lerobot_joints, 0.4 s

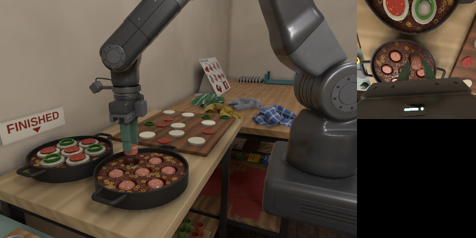R joints -26 40 95 0 46 13, 503 140 80, 0 0 -100, 21 -98 0, 34. Torso joints 508. Base. Camera 140 616 320, 41 -87 -29, -91 -42 -1
{"j1.pos": -25.6, "j2.pos": 39.8, "j3.pos": 94.5, "j4.pos": -0.1, "j5.pos": 45.8, "j6.pos": 13.2, "grip.pos": 31, "t1.pos": 508.2, "forward.pos": 0.0, "left.pos": 0.0, "turn_left.pos": 0.0}

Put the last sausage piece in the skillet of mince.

{"j1.pos": -26.2, "j2.pos": 40.6, "j3.pos": 94.8, "j4.pos": 0.3, "j5.pos": 44.6, "j6.pos": 13.5, "grip.pos": 30, "t1.pos": 508.2, "forward.pos": -0.1, "left.pos": 0.1, "turn_left.pos": 0.0}
